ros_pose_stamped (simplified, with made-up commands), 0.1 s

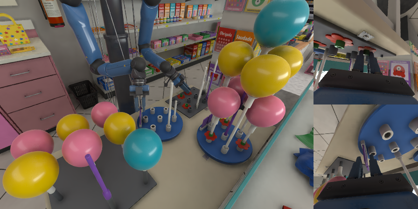R 496 -11 845, 48 -16 -86, 33 94 1, 24. L 355 368 791, 51 57 -64, -75 67 0, 16. Base. Camera 1042 -146 1314, -73 30 -62, 37 93 1
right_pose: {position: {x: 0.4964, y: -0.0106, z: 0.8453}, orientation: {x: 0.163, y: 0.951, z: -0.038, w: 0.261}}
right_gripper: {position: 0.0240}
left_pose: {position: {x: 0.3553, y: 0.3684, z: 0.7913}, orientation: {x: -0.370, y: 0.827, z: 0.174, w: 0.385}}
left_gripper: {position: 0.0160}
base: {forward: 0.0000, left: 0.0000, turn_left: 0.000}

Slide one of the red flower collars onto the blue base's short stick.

right_pose: {position: {x: 0.4944, y: -0.0102, z: 0.8570}, orientation: {x: 0.163, y: 0.951, z: -0.038, w: 0.261}}
right_gripper: {position: 0.0380}
left_pose: {position: {x: 0.3566, y: 0.3668, z: 0.8035}, orientation: {x: -0.370, y: 0.827, z: 0.174, w: 0.385}}
left_gripper: {position: 0.0004}
base: {forward: 0.0002, left: -0.0001, turn_left: 0.000}
